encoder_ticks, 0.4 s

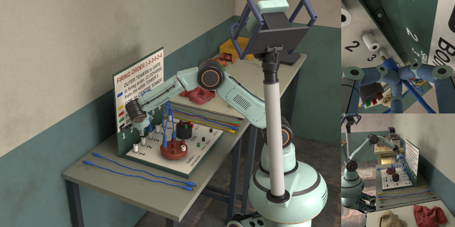R joints -24 35 81 -56 68 112, 582 72 134, 29 -65 -70, 38 -59 71, 2, tips 0 -6 128, 10 3 133, -10 3 133. Torso joints 193. Base. Camera -289 1432 1048, 41 -78 -47, -88 -47 0
1773,2445,2965,1414,2822,3324,2,0,-6,128,10,3,133,-10,3,133,193,0,0,2048

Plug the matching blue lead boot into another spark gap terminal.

1774,2455,2969,1409,2812,3338,0,0,-1,125,-7,-4,119,8,-4,118,193,0,0,2048
